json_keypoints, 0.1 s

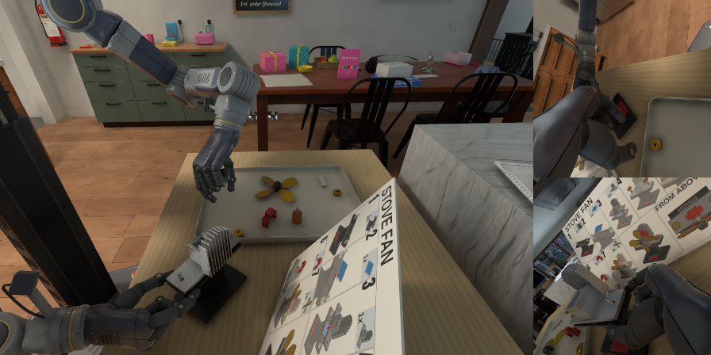R 539 -62 84, 15 97 -18, 99 -15 -1, 29, tips 14 18 124, 14 78 125, 6 45 63, -10 43 56, -22 41 51. L 493 140 133, 25 0 -97, 32 94 8, 20, tips 15 -22 124, 16 -71 125, 6 -44 74, -10 -41 66, -21 -39 60. Base. Camera 801 -249 497, -37 74 -56, 90 45 -1
{"right": {"points": [521.0, -178.5, 105.5, 515.0, -58.0, 84.4, 563.1, -65.5, 84.1], "thumb": [14.0, 17.8, 124.4], "index": [14.1, 78.1, 125.2], "middle": [6.5, 44.7, 62.8], "ring": [-9.9, 43.0, 55.7], "little": [-21.7, 41.3, 51.2]}, "left": {"points": [463.2, 139.5, 249.6, 499.1, 158.5, 134.9, 486.2, 120.7, 131.6], "thumb": [15.3, -22.3, 123.9], "index": [15.6, -71.2, 124.9], "middle": [6.3, -43.5, 74.3], "ring": [-9.7, -40.5, 65.9], "little": [-21.4, -39.0, 59.7]}, "base": [0.0, 0.0, 0.000]}

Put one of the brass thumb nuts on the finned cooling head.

{"right": {"points": [520.9, -179.2, 105.2, 522.4, -59.9, 84.0, 555.2, -65.0, 83.8], "thumb": [15.3, 51.8, 114.3], "index": [19.1, 42.9, 115.1], "middle": [6.5, 44.8, 62.7], "ring": [-10.1, 43.3, 55.4], "little": [-21.1, 40.6, 51.4]}, "left": {"points": [457.5, 155.6, 236.9, 499.2, 164.1, 122.9, 481.0, 128.4, 120.6], "thumb": [15.4, -22.2, 124.0], "index": [15.4, -71.4, 124.9], "middle": [6.4, -43.5, 74.8], "ring": [-10.5, -40.6, 66.0], "little": [-21.0, -38.3, 59.7]}}
